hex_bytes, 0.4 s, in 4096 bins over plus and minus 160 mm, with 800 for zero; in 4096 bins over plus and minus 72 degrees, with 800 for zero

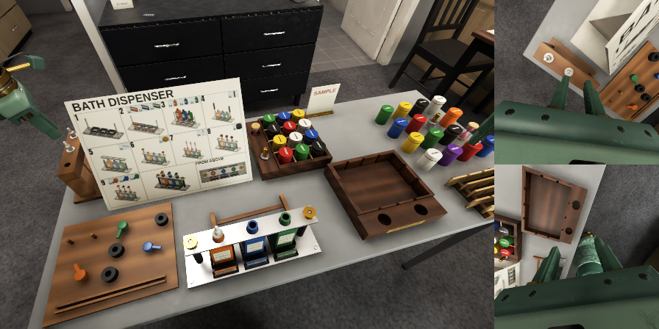R 423 282 264, 0 100 1, 71 1 -71, 59. L -476 386 420, 13 99 10, 65 -1 -76, 26. Base. Head 0 51. Camera 592, 0 78 63, 100 0 0

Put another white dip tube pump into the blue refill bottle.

80080080080080080076B7E1783897814800785C48800800800800800
